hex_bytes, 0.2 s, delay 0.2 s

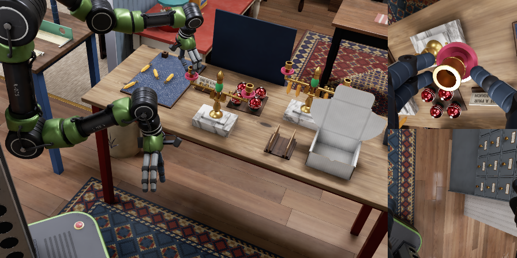R -59 935 826, 10 77 -63, -20 -60 -77, 126, tips 0 -75 146, 12 74 147, -12 74 147. L 39 977 1486, 22 94 -25, -60 33 73, 40, tips 0 29 145, 12 -28 147, -12 -28 146. Base. Camera 1221, 3 66 75, 100 -5 0

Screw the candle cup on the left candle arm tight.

8008008008008008000008008008008008008008008008008127FA7FF80564E28DAF7800800800800800800800800800800800800
